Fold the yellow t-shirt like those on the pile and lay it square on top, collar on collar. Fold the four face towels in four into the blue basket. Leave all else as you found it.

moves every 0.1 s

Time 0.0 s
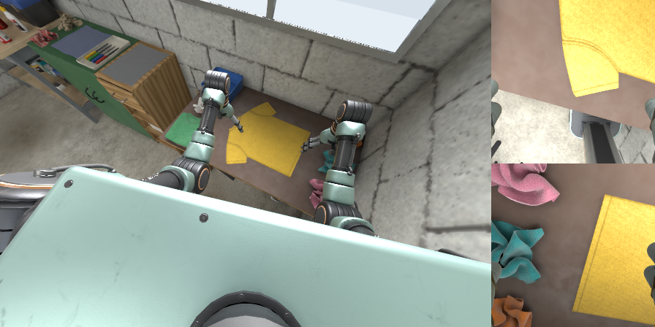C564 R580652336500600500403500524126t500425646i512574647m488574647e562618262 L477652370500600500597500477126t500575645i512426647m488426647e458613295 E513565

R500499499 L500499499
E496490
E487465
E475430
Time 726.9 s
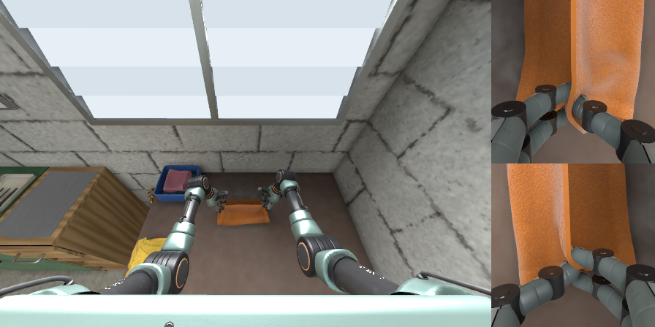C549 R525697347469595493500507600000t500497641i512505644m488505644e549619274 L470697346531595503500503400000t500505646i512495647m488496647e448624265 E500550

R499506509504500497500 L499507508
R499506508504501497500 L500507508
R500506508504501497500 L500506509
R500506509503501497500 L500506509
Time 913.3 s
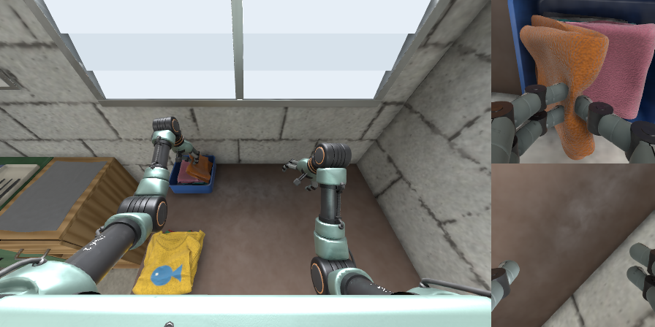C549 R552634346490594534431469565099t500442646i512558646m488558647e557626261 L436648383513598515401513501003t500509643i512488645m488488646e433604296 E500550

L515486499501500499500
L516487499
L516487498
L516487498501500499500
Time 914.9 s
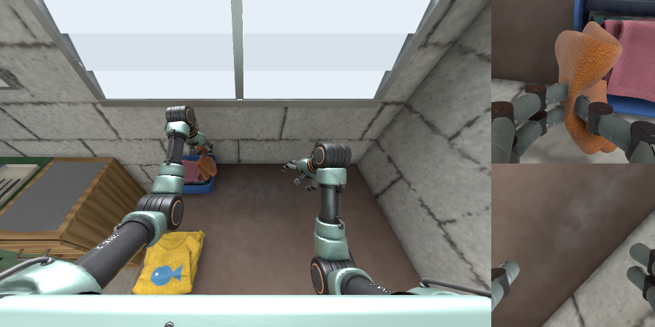C549 R552634346490594534431469565099t500442646i512558646m488558647e557626261 L452637383514598517401514501003t500508643i512488645m488488646e443603297 E500550

L500499499
hold
hold
hold
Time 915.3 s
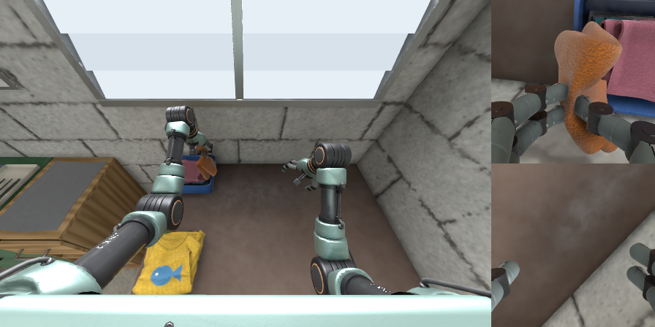C549 R552634346490594534431469565099t500442646i512558646m488558647e557626261 L452637383514598517401514501003t500508643i512488645m488488646e443603297 E500550

hold
hold
hold
L494493499501500502500
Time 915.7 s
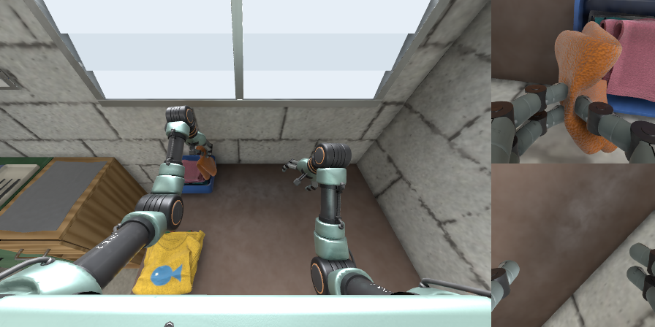C549 R552634346490594534431469565099t500442646i512558646m488558647e557626261 L452637383514598517401514501003t500508643i512488645m488488646e443603297 E500550

L488488499502500503500
L485485499502500504500
L484487498501500504500
L478490499501500504500
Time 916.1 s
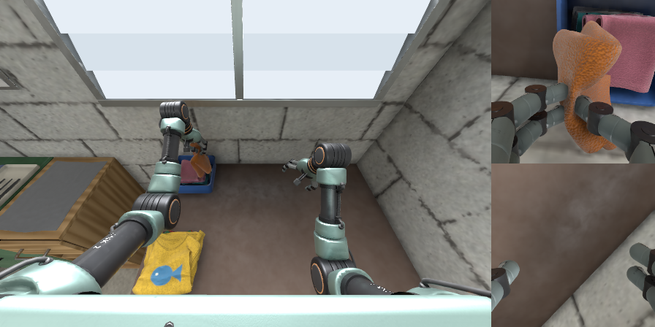C549 R552634346490593534431469565099t500442646i512558646m488558647e557626261 L446632383508598519400508502003t500509643i512488645m488488646e441603297 E500550

L472495499500500504500
L470497499499500504500
L469498498499499504500
L469498498500499504500
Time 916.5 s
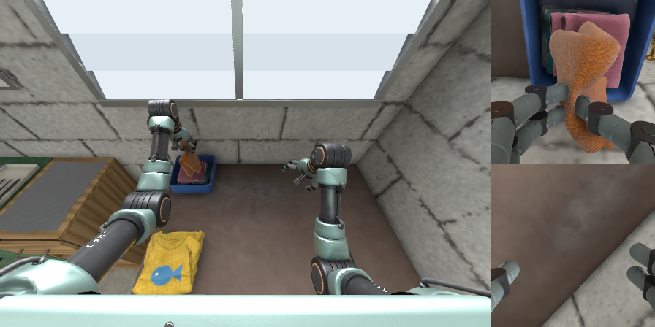C549 R552634346490594534431469565099t500442646i512558646m488558647e557626261 L431631383502598519400502500003t500509643i512489645m488488646e433601297 E500550

L469497498500500504500
L470497499500500505500
L469497499499499505500
L471500499499500504500
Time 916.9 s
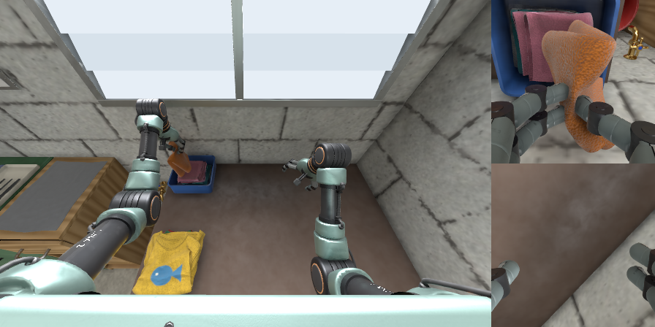C549 R552634346490593534431469565099t500442646i512558646m488558647e557626261 L420630383496598517400496500003t500509643i512489645m488488646e428600298 E500550

L472502499499500503500
L472503498499500503500
L472503498
L472503498499500502500
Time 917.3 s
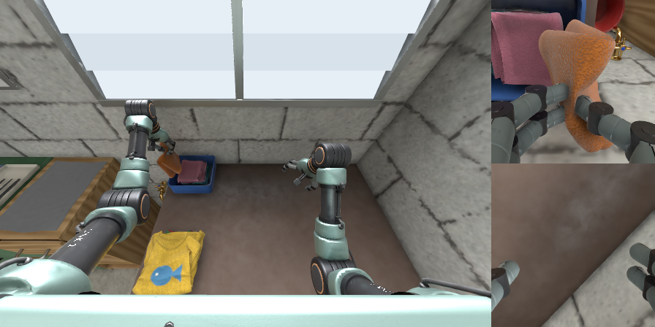C549 R552634346490594534431469565099t500442646i512558646m488558647e557626261 L408632383493598516400493500003t500509643i512489645m488488646e422598298 E500550

L472503498499499503500
L473503499499499503500
L474504499499500503500
L481507498
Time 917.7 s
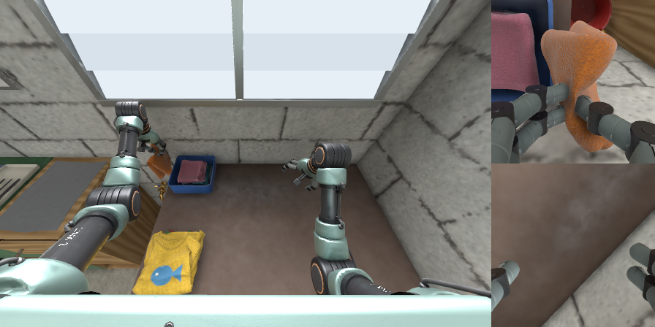C549 R552634346490594534431469565099t500442646i512558646m488558647e557626261 L397634383490598514401489500003t500509643i512489645m488489646e417596298 E500550

L488512498500500502500
L493514498499500502500
L493515499499500502500
L494514499500500502500
